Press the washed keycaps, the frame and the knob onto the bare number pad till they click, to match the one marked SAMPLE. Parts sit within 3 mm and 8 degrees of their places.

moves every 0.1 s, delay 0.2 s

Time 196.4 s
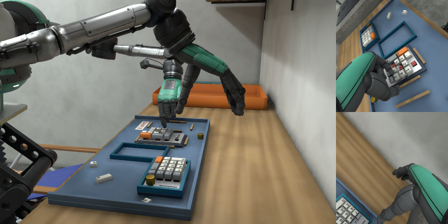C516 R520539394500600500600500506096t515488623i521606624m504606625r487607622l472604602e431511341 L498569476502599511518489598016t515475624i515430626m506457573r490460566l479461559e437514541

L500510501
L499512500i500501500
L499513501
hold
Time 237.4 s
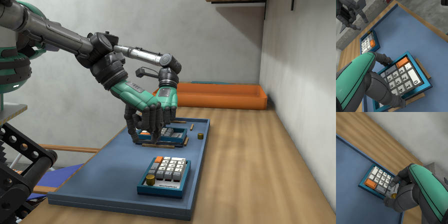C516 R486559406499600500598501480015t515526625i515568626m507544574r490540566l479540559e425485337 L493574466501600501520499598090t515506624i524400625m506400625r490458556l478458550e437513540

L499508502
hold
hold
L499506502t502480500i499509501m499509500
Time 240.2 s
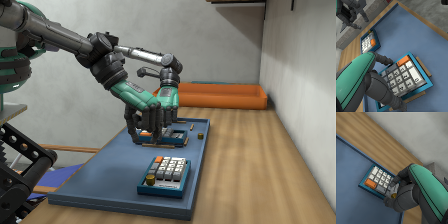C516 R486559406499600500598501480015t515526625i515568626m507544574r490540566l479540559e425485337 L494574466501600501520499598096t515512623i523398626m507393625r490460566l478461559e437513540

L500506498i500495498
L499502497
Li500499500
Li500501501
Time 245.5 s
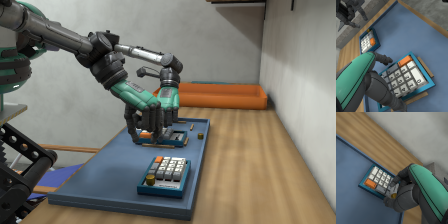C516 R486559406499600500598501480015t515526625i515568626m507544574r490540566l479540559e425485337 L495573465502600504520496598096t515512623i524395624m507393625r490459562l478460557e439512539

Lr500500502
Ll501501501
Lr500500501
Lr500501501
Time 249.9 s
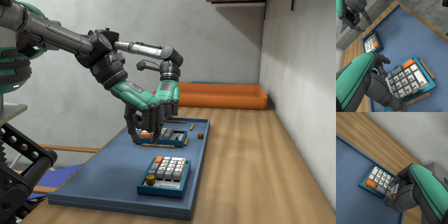C516 R486559406499600500598501480015t515526625i515568626m507544574r490540566l479540559e425485337 L495568465502600504520496598072t515512623i516395623m506456581r490460566l479461559e439510539

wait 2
L500499500t500498501i500502501
L502498500t500488502i500512502
L504497500500500499500t500482502i500517502
L508497501499499498500
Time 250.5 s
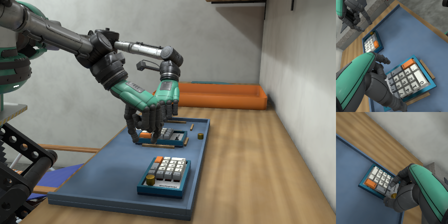C516 R486559406499600500598501480015t515526625i515568626m507544574r490540566l479540559e425485337 L495568465502600504520496598071t515512623i515395624m507456575r490460566l479461559e439510539

L512498502499498497500t500490500i500510500
L516499504499498496500t500490500i500510500
L520500504499498495500t500488500i500510500e503498495
L523501505498498495500t500490500i500510500
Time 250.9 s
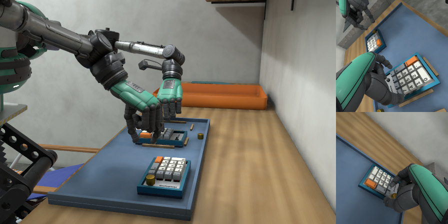C516 R486559406499600500598501480015t515526625i515568626m507544574r490540566l479540559e425485337 L498567466504600503518497598045t515494625i516413626m507456575r490460566l479461559e439510539

L525502505498498494500t500491500i500511500
L526503505498497494500t500492500i500506500
L526503505498497494500t500501499i500503499
L524504505499497494500t501489498i501514497m500500498r500499499l500500499
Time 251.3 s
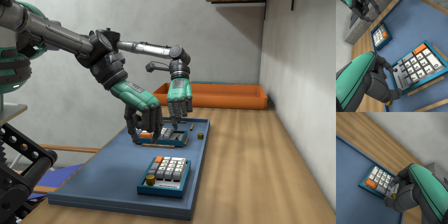C516 R486559406499600500598501480015t515526625i515568626m507544574r490540566l479540559e425485337 L508568468511599501515498599025t515482625i516426626m507456575r490460566l479461559e440510536

L522505504499498494500t500498500i500502500m500500499r500499500l500500501
L519505504499498495500t500490498i500508498r500500499l500500499
L516506503499498496500t499502501i499495501r500500501l500500501
L513506502499499496500i499496501
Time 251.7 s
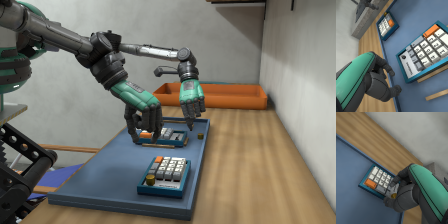C516 R486559406499600500598501480015t515526625i515568626m507544574r490540566l479540559e425485337 L519569470519598499511499599012t516474624i516437624m507456574r490459565l479461559e442512531

L510506502500499497500
L506505502500499498500
L502504500
L500502500
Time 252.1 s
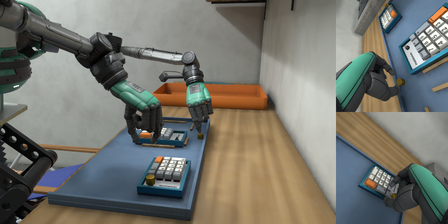C516 R486559406499600500598501480015t515526625i515568626m507544574r490540566l479540559e425485337 L525572471524597498509500600016t515475625i515432626m507456574r490460566l478461560e443514528

hold
hold
hold
L500504500
L500508500e501500497
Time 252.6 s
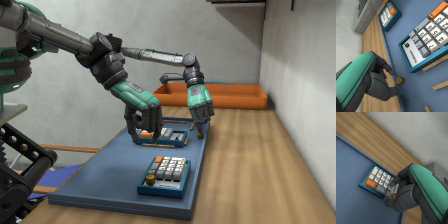C516 R486559406499600500598501480015t515526625i515568626m507544574r490540566l479540559e425485337 L526573471525597498509500600016t515475625i515431626m507456574r490460566l478461560e443515527

L500510500
L500508500t500495500i500504500
L499507500t500493500i500506500
L500504500t500493500i500506500
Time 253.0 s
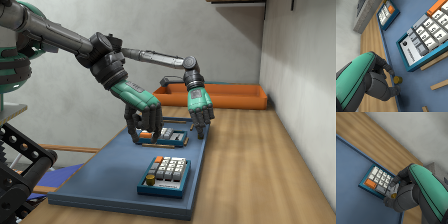C516 R486559406499600500598501480015t515526625i515568626m507544574r490540566l479540559e425485337 L526576471525597498509500600016t515475625i515432626m507456574r490460566l478461560e443515526

Lt500494500i500506500
Lt500494500i501506500
Lt501495498i501506498l500500499
Lt501487495i502513495m500500498r500500497l501500497
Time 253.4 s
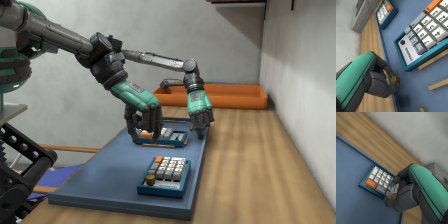C516 R486559406499600500598501480015t515526625i515568626m507544574r490540566l479540559e425485337 L526578471525597498509500600007t515469625i515438626m507456574r490460566l478461560e443516526

Lt502479492i503520492m500500497
Lt503478492i504521492m500500497r500500497l501499497
L499499500m500500497r500500497l501500497
L498496499m500500497r500500497l500500498
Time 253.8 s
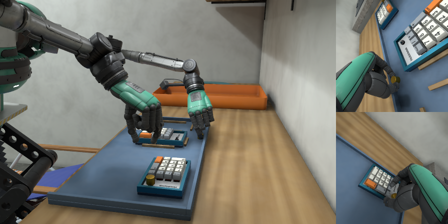C516 R486559406499600500598501480015t515526625i515568626m507544574r490540566l479540559e425485337 L526578471525597498509500600004t515467624i515439625m507456572r490460564l479461557e443516526

L496492498m500500497r500500497l500500498
L491487493500501500500m500500497r500500497l500500498
L484484489500503500500
L475483483500504500500m500500497r500499497l500499498
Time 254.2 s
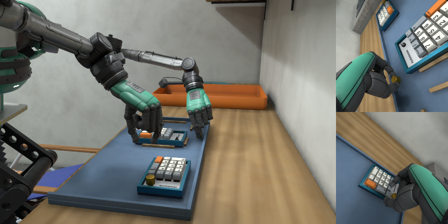C516 R486559406499600500598501480015t515526625i515568626m507544574r490540566l479540559e425485337 L524576470525597498509499600004t515467624i517439626m507456568r490460560l479460554e443516527

L470484480500505500500
L469486478500505501500m500500497e496491513
L472490480500504501500t504479492m500499498r499499499l500499499e498491509
L479496485499503501500
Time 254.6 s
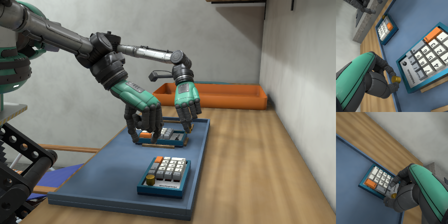C516 R486559406499600500598501480015t515526625i515568626m507544574r490540566l479540559e425485337 L514569462525597497515499599004t515467624i518439626m507456565r490459557l479460552e441513534

L487500491499502500500
L494501496r500499499l500499499
hold
hold
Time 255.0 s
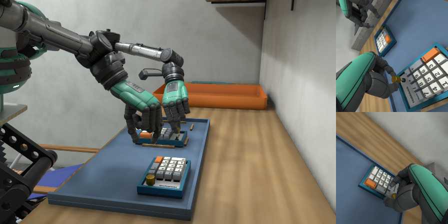C516 R486559406499600500598501480015t515526625i515568626m507544574r490540566l479540559e425485337 L506568457525597496519499598004t515466624i517439626m507455563r490458557l478459551e440511537

L500502500500500501500
L501504500
L501506500
L501506500t505480493i502521491r500499500
L500507500
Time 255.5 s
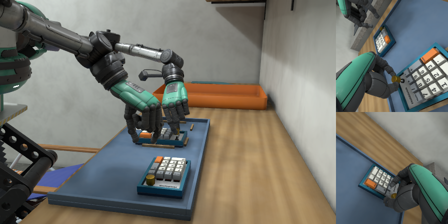C516 R486559406499600500598501480015t515526625i515568626m507544574r490540566l479540559e425485337 L506569457524597496519500598004t515466624i517439626m507455563r490458556l478458551e440511536

L499506500
hold
L500501501
hold
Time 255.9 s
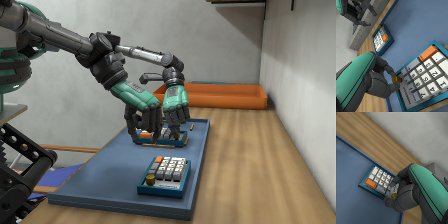C516 R486559406499600500598501480015t515526625i515568626m507544574r490540566l479540559e425485337 L506572457524597496519500598005t517467624i517439625m507455563r490457556l478458551e440513536

hold
L499500500t502484495i501516495
L499501500t501494499i500505499
Lt500501500i500499500
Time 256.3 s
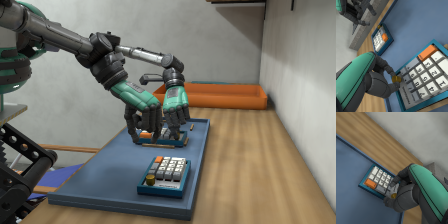C516 R486559406499600500598501480015t515526625i515568626m507544574r490540566l479540559e425485337 L507572457524597496519500598005t517467624i517440625m507455563r490457556l478458551e440513536

Lt500501500
L500500500t500502499i501499499
Lt500502500i500498500
Lt500506500i500494500m500501502r500501501l500501501
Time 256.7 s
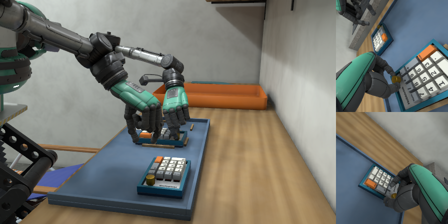C516 R486559406499600500598501480015t515526625i515568626m507544574r490540566l479540559e425485337 L506573457524597496519500598008t517469625i517437626m507455563r490457556l478458551e440513536

Lt499507500i499493500m500501505r500500503l501503503
Lt499505500i499495500m500502507r500501505l500501504
Lt499502500i499498500m500501507r500503505l501502504
L500497500501500501500i499500500m499500506r500502505l501501505
